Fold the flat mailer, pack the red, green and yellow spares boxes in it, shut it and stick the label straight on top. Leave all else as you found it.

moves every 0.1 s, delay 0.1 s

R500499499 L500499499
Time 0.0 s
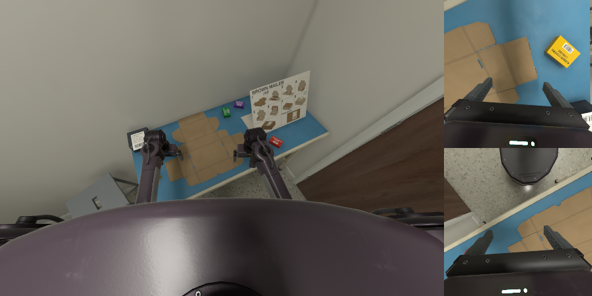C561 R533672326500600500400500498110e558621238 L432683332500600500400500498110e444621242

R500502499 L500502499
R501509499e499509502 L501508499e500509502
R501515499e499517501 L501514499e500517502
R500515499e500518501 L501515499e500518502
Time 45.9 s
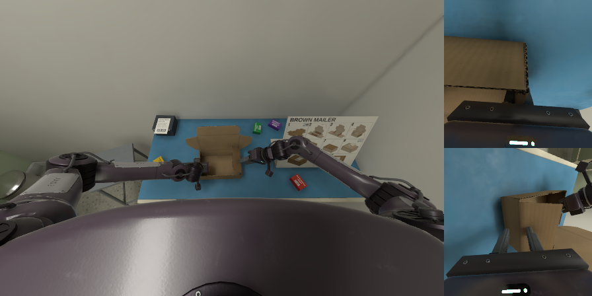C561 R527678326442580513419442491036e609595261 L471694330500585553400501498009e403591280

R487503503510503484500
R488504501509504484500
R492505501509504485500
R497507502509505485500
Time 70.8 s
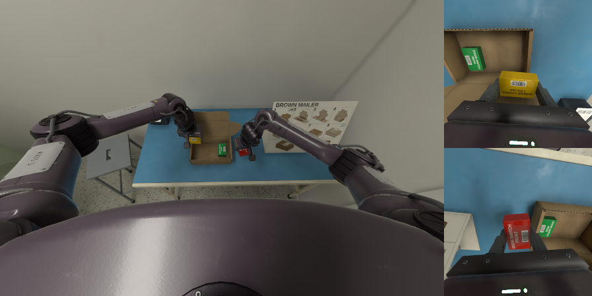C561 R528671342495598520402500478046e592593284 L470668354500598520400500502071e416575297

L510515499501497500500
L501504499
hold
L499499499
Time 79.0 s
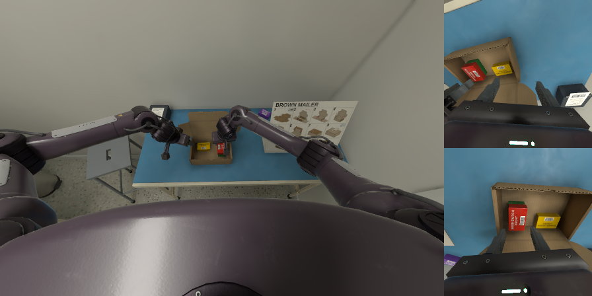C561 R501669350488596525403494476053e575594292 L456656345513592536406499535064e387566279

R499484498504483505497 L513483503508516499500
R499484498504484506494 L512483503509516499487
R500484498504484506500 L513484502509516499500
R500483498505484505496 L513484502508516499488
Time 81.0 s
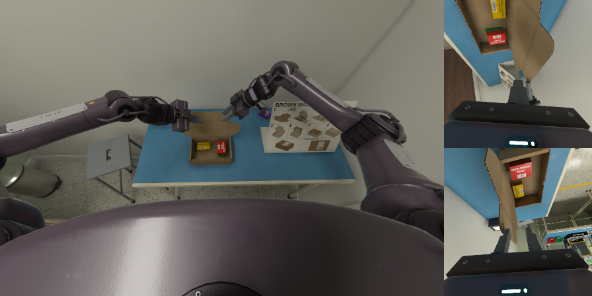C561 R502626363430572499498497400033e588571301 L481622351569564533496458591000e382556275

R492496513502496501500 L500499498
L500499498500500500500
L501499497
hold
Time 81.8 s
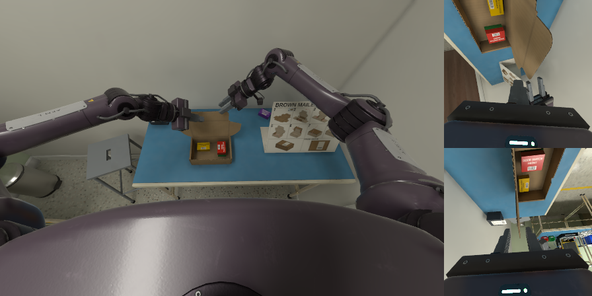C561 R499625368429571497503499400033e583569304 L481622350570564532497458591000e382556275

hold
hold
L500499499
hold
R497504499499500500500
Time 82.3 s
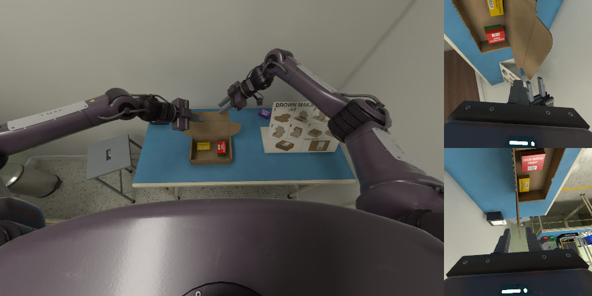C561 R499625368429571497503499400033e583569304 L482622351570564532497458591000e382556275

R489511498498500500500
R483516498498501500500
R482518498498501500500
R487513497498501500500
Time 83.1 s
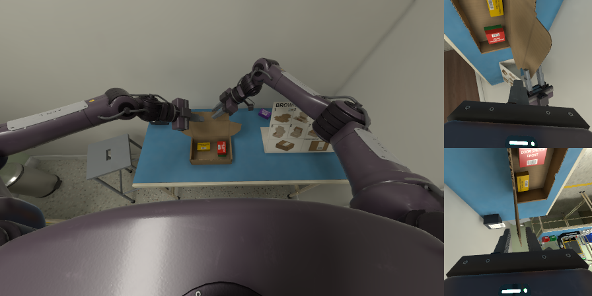C561 R491633368429571495502495400033e575572306 L482622351570564532497458591000e383556275

L501499499
hold
hold
hold
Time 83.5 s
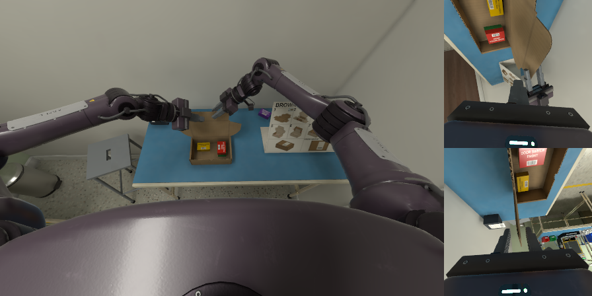C561 R491633368429571495502495400027e575571305 L482622351570564532497458591000e383556275

hold
hold
hold
R501501497504500500500
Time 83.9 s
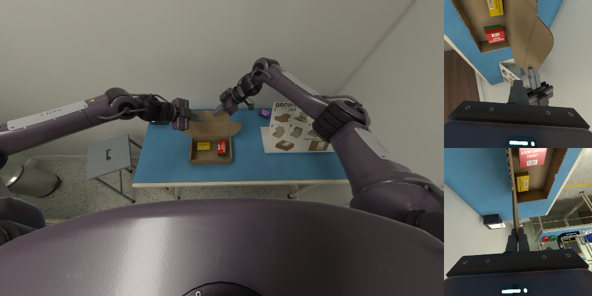C561 R491633368429571495502495400002e575571306 L482622351570564532497458591000e383556275

R501502494512500500500
R501503491517500501500
R501504491519500501500
R501504492519500501500
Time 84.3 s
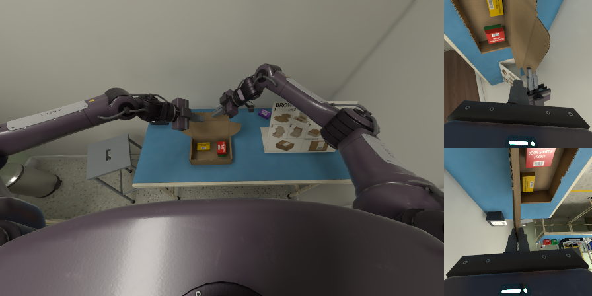C561 R491633366429570508502513401002e586577299 L482622351570564532497458591000e382556276

R501505492519500501500
R501505493519500501500
R500506493519500501500
R500506493519500501500
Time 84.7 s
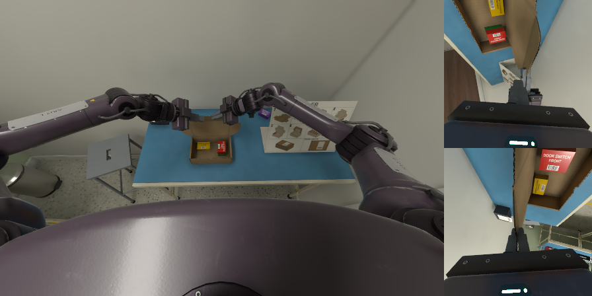C561 R491634363429565527502540409002e596582291 L482622351570564532497458591000e383557276

R500507493519500501500
R501507494519500501500
R501507494518500501500
R501508494518500500500e506508487
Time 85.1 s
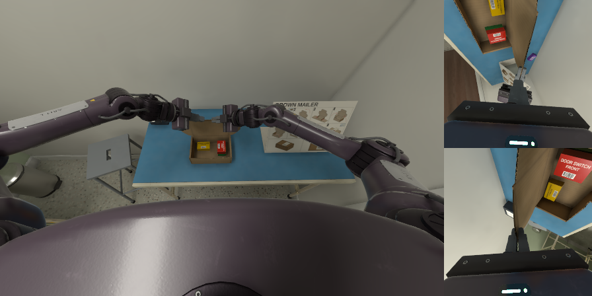C561 R491636361429554545501565424002e601587283 L482622351570564532497458591000e383557276

R501508494519500500500e504508488
R501508495519500500500
R500508496518500501500
R500509496518500501500
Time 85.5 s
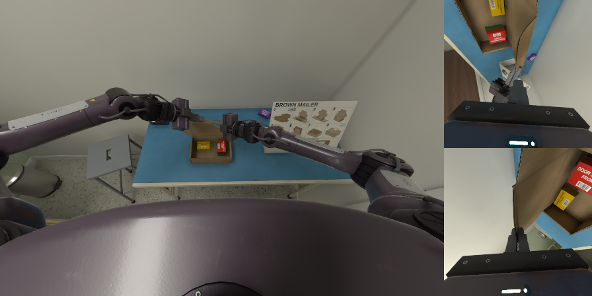C561 R491638359428539558501584445002e602591277 L482622351570564532497458591000e383557276

R500509496518500500500
R500509496518500500500 L501508499
R500509497518500500500 L501524499501501500500
R500509497518500500500 L500535498
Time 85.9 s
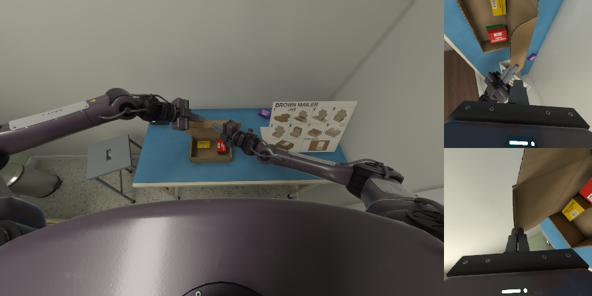C561 R491641358428520567500596471002e599597274 L482625351570564532497458591000e383559277

R500509498517500500500 L500538498
R500507498513500500500 L500529498
R500504499506500500500 L501513499
hold
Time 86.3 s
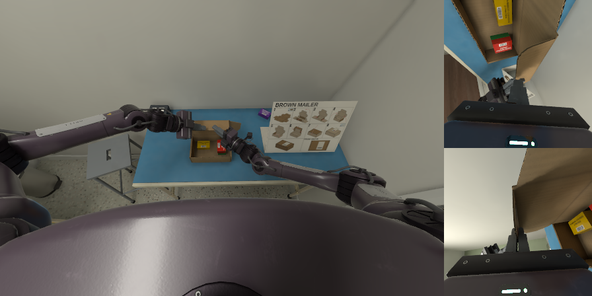C561 R491643357428504569500600494002e595601272 L482639351570564531498457590000e386564278

L500499499
hold
hold
hold
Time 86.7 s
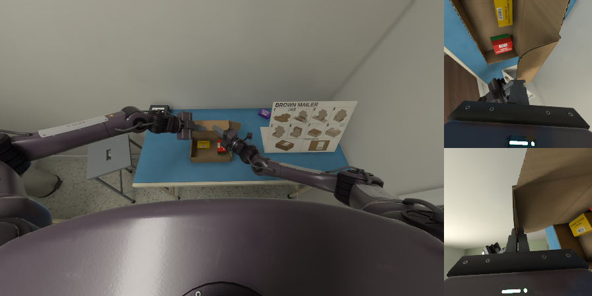C561 R491643357428504569500600494002e595601272 L482639351570564532498457590000e385564278

L500498499
hold
hold
L500499499500501500500
hold
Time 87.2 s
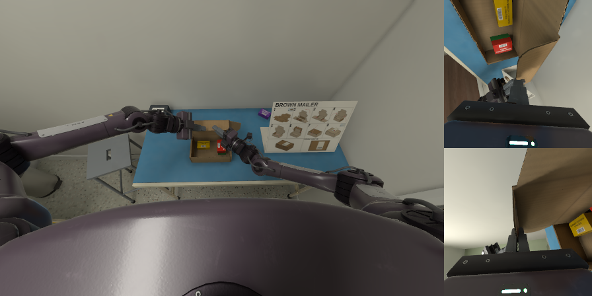C561 R491643357428504569500600494002e595601272 L482639351570564532498457590000e385563278

L501501500
L501505499
R500502498500500500530 L500509499
L500507499
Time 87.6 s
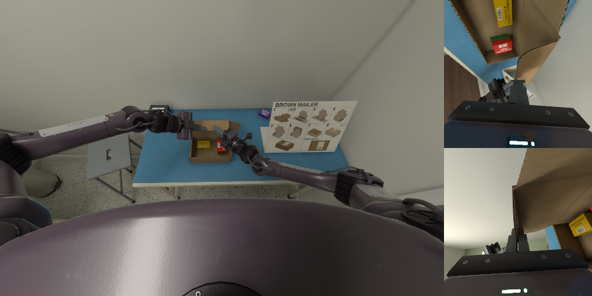C561 R491643357428504569500600494002e595601272 L482640351570564531499457591000e386564278

hold
R500501499
hold
hold
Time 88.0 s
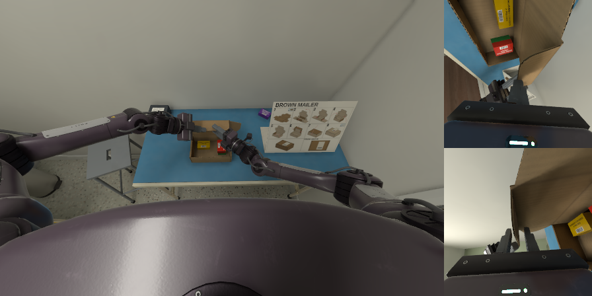C561 R491644357428504569500600494032e595601272 L482641351570564531499457590000e386565278

R503499497499500500500
R511500490493501499500
R519501482486501498500 L501501499
R524500481483501498500 L501507499
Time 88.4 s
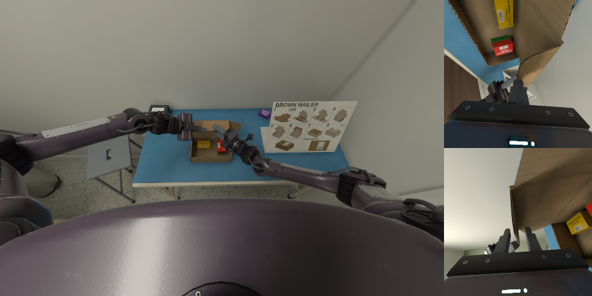C561 R494644354429510569501599486032e601598269 L482641351571564531499457590000e386565278

R526499485483502498500 L501513499
R526497493484502498500 L501518501
R525494500484501498500 L501519504e509506509
R526493504484501498500 L500519507
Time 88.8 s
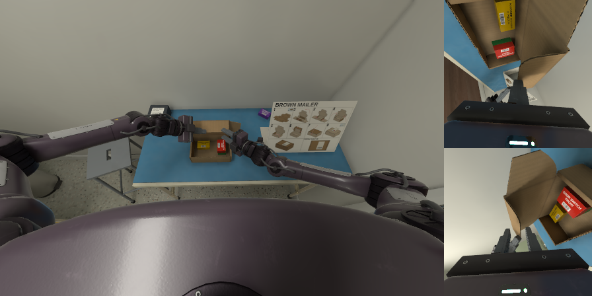C561 R505644349431530566503592462032e612589267 L482647352571564531499457590000e388567280

R527493505483501498500e517473504 L500516510
R528492504483502498500 L500514510
R527492504483502497500 L500509509
R525494505483501497500 L500498498
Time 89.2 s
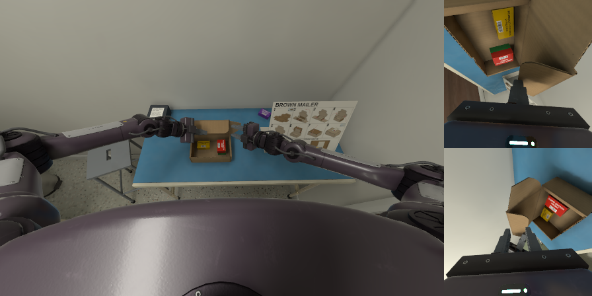C561 R517641351434548558504580440032e619578267 L481654356571564531499457590000e392570283

R522494507482501498500 L501487488
R518497507482502498500 L500478485
R513500508482502497500 L500471488
R508502508483501497500 L500465495
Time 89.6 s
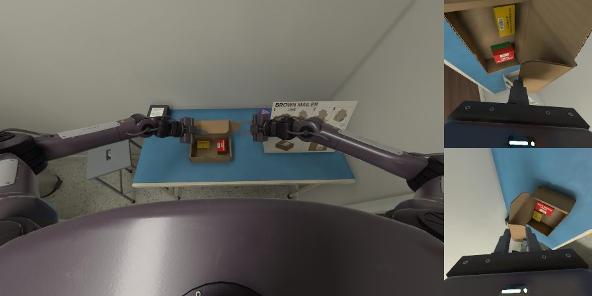C561 R526639355437564545505560420032e619573271 L481647352570564531499457590000e387566279

R505503509485501498500 L497462502499500500510
R503504510485501498500 L483468504495500502506
R501505510484501497500 L468477505492499504513
R500505510484501497500 L459488507489499504500e497481501
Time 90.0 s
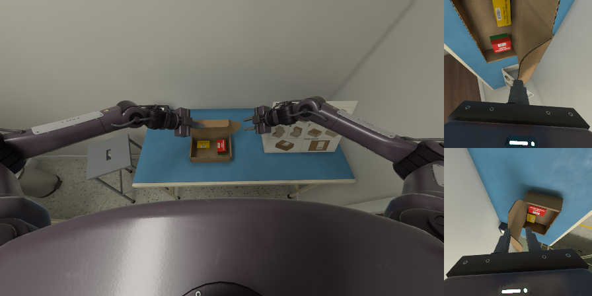C561 R528641359440575529505539408032e612573281 L476633352569567529499462592000e383559276

R499506510484502498500 L456496510487499505525
R499506511484502498500 L456501512487499506500
R499506511484501497500 L459505511487499506514
R499506511483501497500 L463511513487499505500
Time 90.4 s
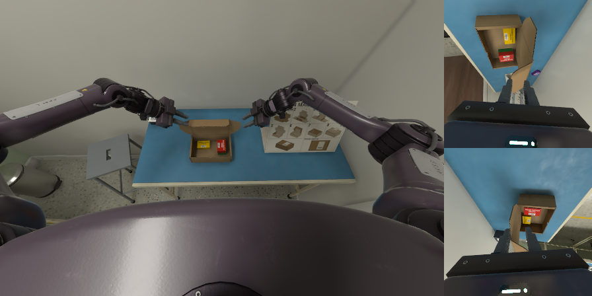C561 R528644364443582511503515401032e600571294 L458632357562576516499479598031e385553280

R499505510485502498500 L470518515487499505500
R499502505491501499500 L478528517487499506500
R501500500497500499500 L486532517489499506500
L495520509494500504500
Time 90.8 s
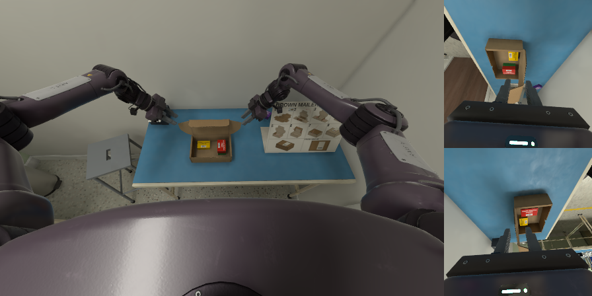C561 R528645368445584496502497400032e590569301 L446642364556583501499499600031e400555293

L500505501
hold
hold
hold
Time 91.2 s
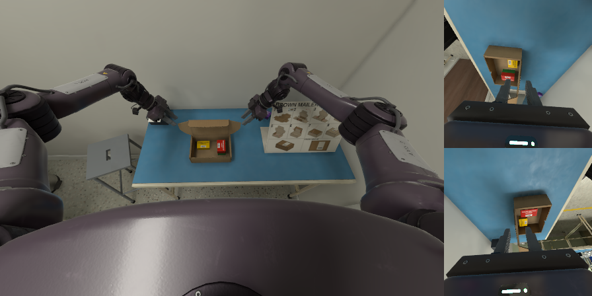C561 R528645368446584496502497400032e589569301 L444645366554584499499502600031e401555295

hold
L502501499
hold
hold
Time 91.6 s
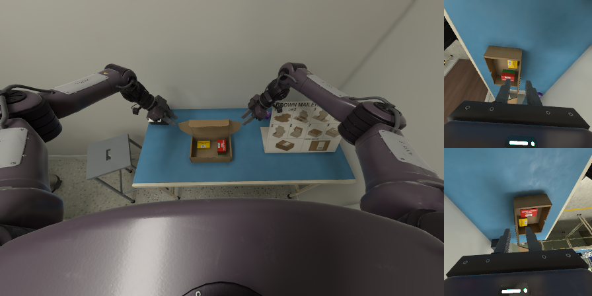C561 R528646368446584496502497400032e589569301 L444645366554584499499502600031e402555295

hold
hold
hold
R493509500501500500500 L507509500501500500500
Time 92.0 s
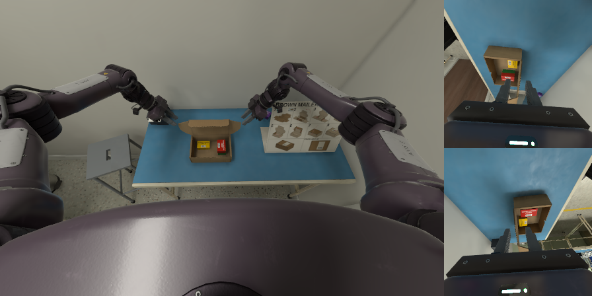C561 R528645368446584497502497400032e589569301 L444645366554584499499502600031e402555296

R486518501503500500500 L513519501502500500500
R484523501503499500500 L515523502503500500500
R486521502503499500500 L513521502503500500500
R490511500 L508512500
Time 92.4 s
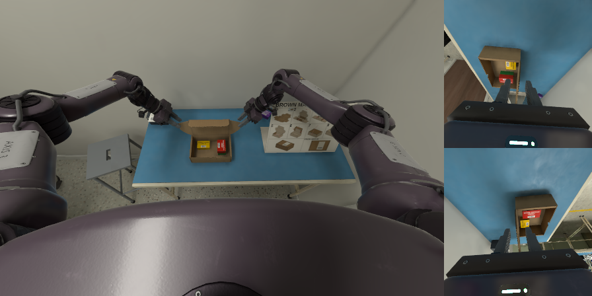C561 R522653369446584499503501400032e583573302 L449653368554584501499499600031e405561297

R497503498
hold
R501498497501500500494 L501498497500500500494
R501499498 L501499498
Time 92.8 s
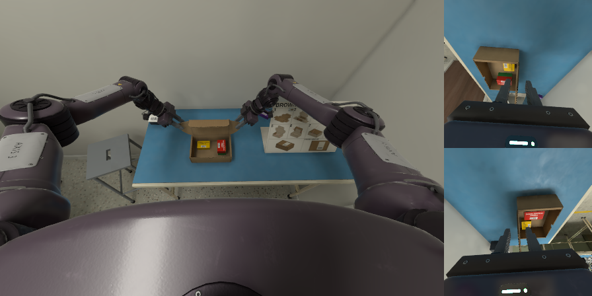C561 R520656369446584500503502400032e583573302 L450655368555584502499498600031e406561297

hold
hold
R500498498500500500494
L500499498501500500494
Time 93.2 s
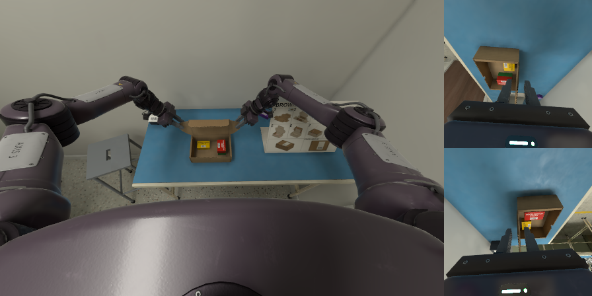C561 R521656369446584500503502400020e583573302 L451656368555584502499499600025e406562297

R501499498500500500494
L501499497500500500494
R500499498500500500495
L501499498500500500495
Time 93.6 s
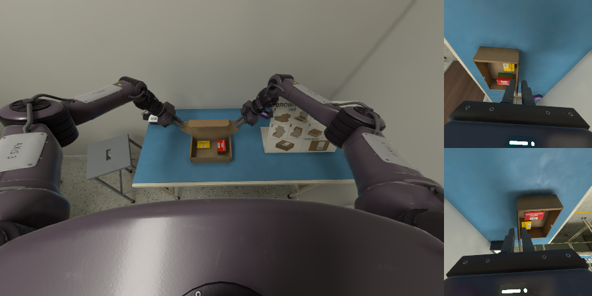C561 R521656369446584500503502400008e583573302 L451656368555584502499498600013e406562297

R500499498500500500497
L500499498500500500497
R501499498500500500497
hold
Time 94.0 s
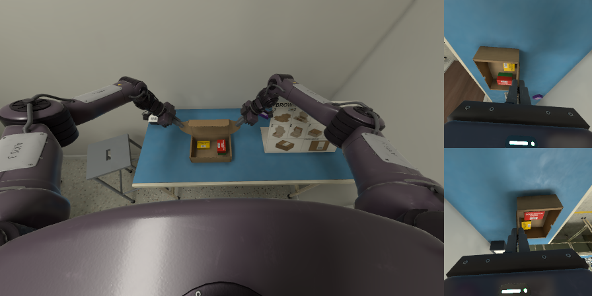C561 R520656369446584500503502400002e583573302 L450656368555584502499498600002e406562297

R501499497500502501500 L501499498500498500500
R500499495500508501504 L501499496500492500497
R500499493500515501500 L501499493500485500500
R500499491500519501500e523511483 L502499491501481500500
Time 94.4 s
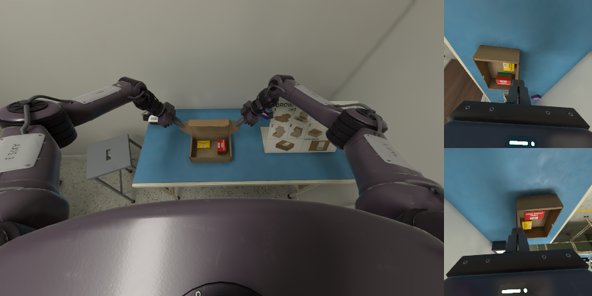C561 R521656368446584504495502400002e589576298 L451656367554584506491499600002e400563292

R499499491500519501500 L502499491501481499504
R498499492500519501500 L502499492500481499500
R498500493500519501500 L502499494500481499500e487503485
R498500493500519501500 L503499494500481499500
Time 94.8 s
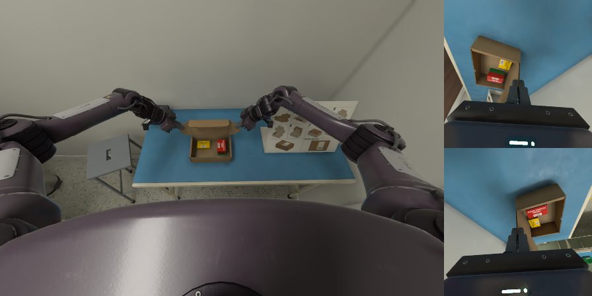C561 R520656366449584520466502406002e597581291 L451656364550584522462498593002e391565284

R498499493500519501500 L504499494500481499500
R497499493500519501500 L504499493500481499500
R496499494500519501500 L504499493500482499500
R496500494500518501500 L505500494500482499500
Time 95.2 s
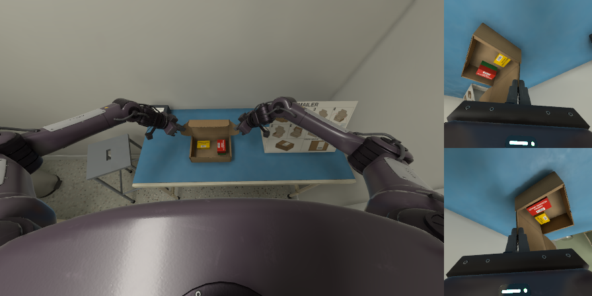C561 R519656363456583534440502420002e600585285 L453656362542583536437499578002e387567277

R496500495500518501500 L505500495500481499500
R496500495500519501500 L506499496500481500500
R495499495500519501500 L506499496500482500500
R495499495500518501500 L506499496500482499500
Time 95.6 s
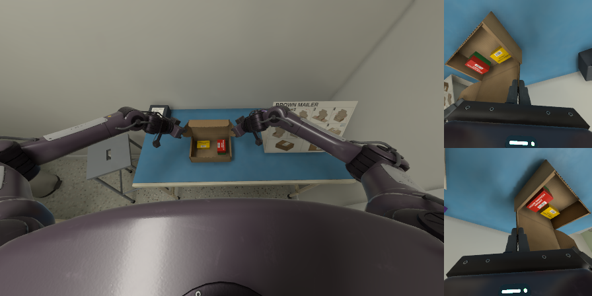C561 R517656362468583546420501440002e599589282 L455656361531583546418499557002e386570275

R495500496500518500500e489508502 L506500495500481499500e506505505
R494500496500518501500e487508503 L507500496500482500500
R495500496500517501500e486509502 L506499497500484500500
R497499497500511501500 L504499498500490499500
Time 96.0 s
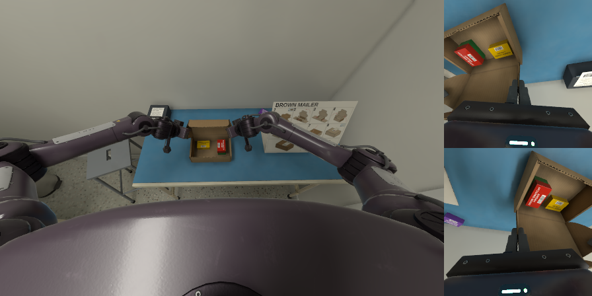C561 R515656360481583553406501465002e595593283 L457656359517583553405499531002e389572277

R499499498500503500500
R500499499 L501499499500499500500
hold
hold
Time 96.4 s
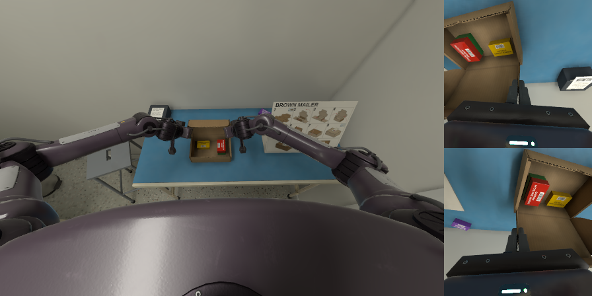C561 R514656360484583554404501471002e594593283 L458656359514583554403500525002e389573278

hold
hold
L501499498
R500498499 L501498498
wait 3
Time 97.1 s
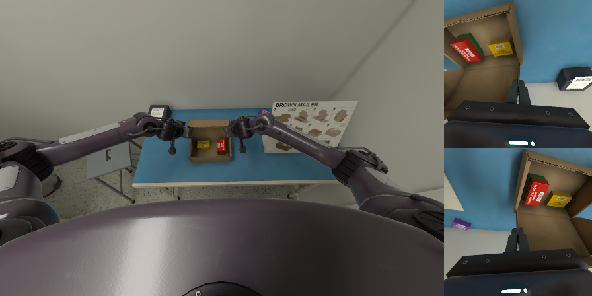C561 R514656360484583554404501471002e594593283 L458656359514583554403500525002e389573277

R497499498500508502500 L504499498500493499500
R494499497500515504500 L508499498500485497500
R491499497499516507500 L510499498500484493500
R489499498500514511500 L512499498500486489500
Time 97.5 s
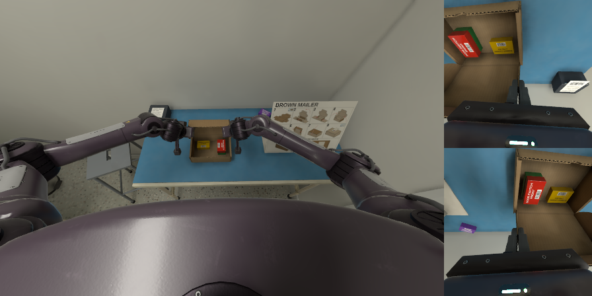C561 R512656360491583556401497488003e590597282 L459656359507583556400503508002e392576279

R490500496503508512500 L511500496503493488500
R492500494506501511504 L509501494506499489504
R493501492507497510500 L509501492508503490500
R493501492507496510504 L509501492508503490504
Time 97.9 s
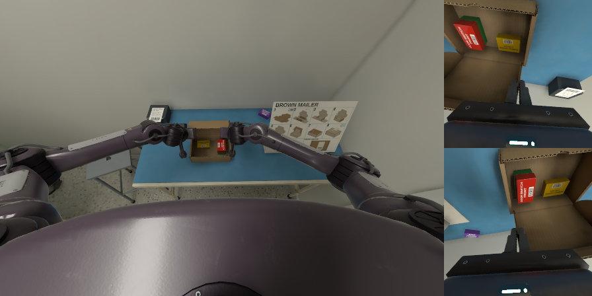C561 R511657358488577562401488495005e593596280 L461657357510577562401512501005e389577275

R493501492508495510500 L509501493508505491500
R493501492508494510500 L508502493508506492504
R494502492508494509504e512493497 L508501493508506492500
R493501491508493509500 L507502492508507492504
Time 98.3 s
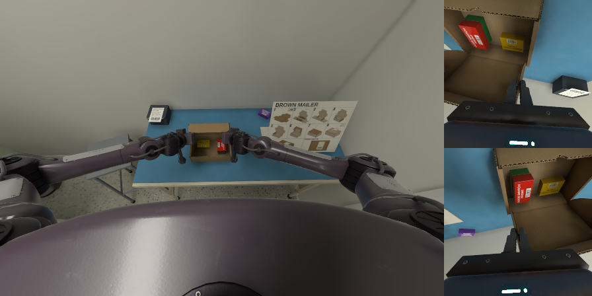C561 R510658356479568570402482489007e599593279 L461658355518568571402519507007e386578270

R494502491508493508504 L508502492508507493500
R494503491507493507500 L508503492508507493504
R494503491508493507504 L508503492508507493500
R493504491508493507500 L508503491509507494504
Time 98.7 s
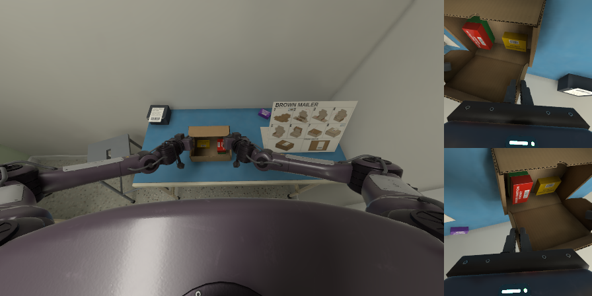C561 R510660354471558576404478481010e601593277 L462660353526558577404522515009e385580266

R493506489511491507504 L508506490512509493500e503508497
R493508487515490508500 L509508488515510493504
R493510486517490507504 L509510487517511494500
R493511486518490506500 L509511487518510494504
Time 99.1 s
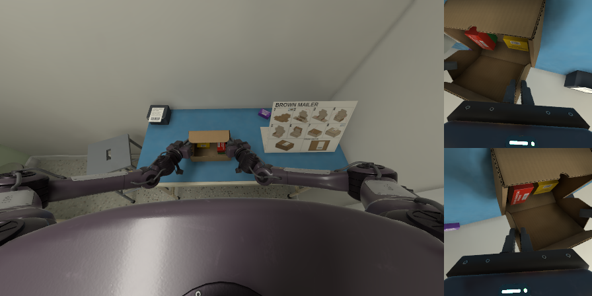C561 R510663351462539584408478469012e599597273 L462663350535539585407522528011e388585264

R493514486518489506504 L509513487518510495500
R493516485517489505500e479517495 L509516487517511496504
R493520486512490504504 L509519488513510496500
R493521487506492504519 L508521489506508497518
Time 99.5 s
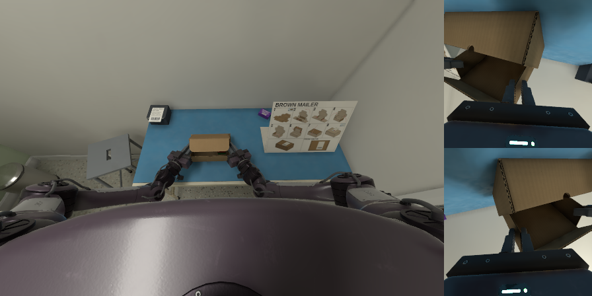C561 R510670347453515587412484455014e591605270 L462670346543515589410516541014e397597262

R494516490 L508516491501506498500
R499505497500497501500 L502505498500503499500
R500501499
L501499499
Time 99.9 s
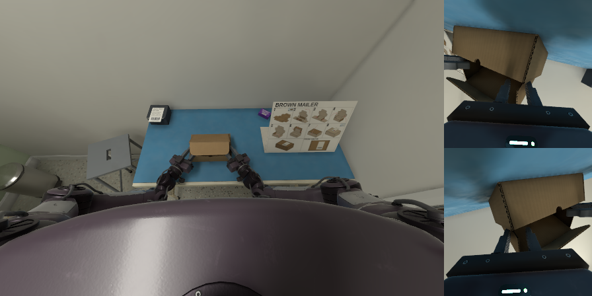C561 R508674345449513585415483451032e588608268 L464674344548514587413517546031e400600261

hold
hold
hold
hold
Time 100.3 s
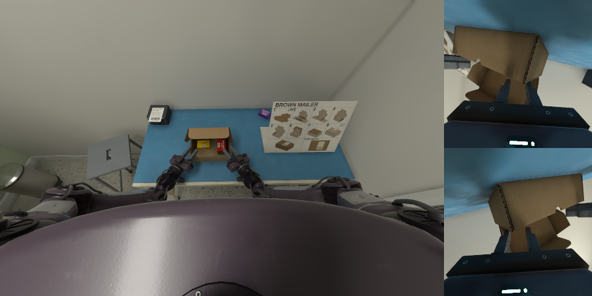C561 R508674345448514585415483451032e588607268 L464674344549514586413518546031e400600261

hold
hold
hold
R512492497 L494494487
R525485497499500500500 L489488475499500500500e481486493
